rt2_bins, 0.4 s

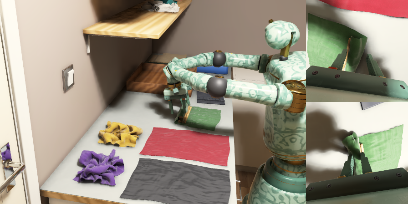R 579 -74 41, -30 1 -95, -95 5 30, 20. L 600 73 52, -21 2 -98, 98 -4 -21, 53. Base. Camera 466 1579 740, 16 -91 -39, -98 -19 3

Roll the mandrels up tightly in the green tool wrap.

0 128 128 128 128 128 128 225 133 128 125 129 143 128 138 128 128 128
